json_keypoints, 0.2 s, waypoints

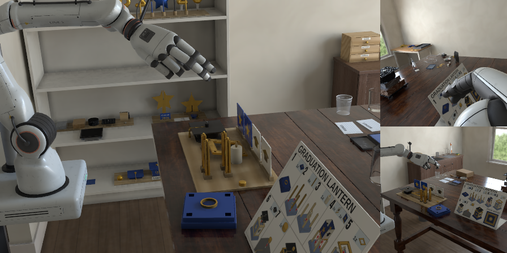R 563 -138 421, 70 9 -71, 25 -96 12, 136, tips 21 -16 175, 34 148 177, 9 149 178, -14 57 95, -31 54 87. Base. Camera 405 -1478 778, 9 93 -37, 99 -12 -4
{"arm": {"points": [479.7, -148.5, 506.8, 543.7, -62.6, 411.7, 582.6, -212.8, 430.9], "thumb": [21.4, -15.8, 175.2], "index": [33.8, 148.2, 177.1], "middle": [8.7, 149.1, 178.0], "ring": [-14.3, 57.0, 94.8], "little": [-30.5, 54.5, 87.3]}, "base": [0.0, 0.0, 0.000]}

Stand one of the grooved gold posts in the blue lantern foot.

{"arm": {"points": [485.1, -142.1, 502.3, 545.7, -56.5, 404.8, 586.5, -206.2, 424.1], "thumb": [21.2, -15.5, 175.3], "index": [33.5, 148.4, 177.0], "middle": [8.7, 148.1, 178.0], "little": [-30.4, 55.3, 84.5]}, "base": [-0.1, 0.0, 0.000]}
